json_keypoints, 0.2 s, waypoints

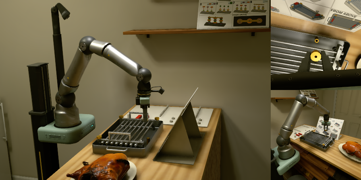R 568 -133 154, 0 0 -100, 31 -95 0, 25. Base. Camera 1052 -1711 690, -31 92 -23, 95 31 -4
{"arm": {"points": [568.3, -133.0, 273.5, 561.1, -111.5, 153.5, 575.1, -154.6, 153.5]}, "base": [0.0, 0.0, 0.000]}

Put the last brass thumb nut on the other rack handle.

{"arm": {"points": [570.5, -181.6, 268.3, 565.9, -173.8, 148.2, 575.7, -191.2, 148.4]}}
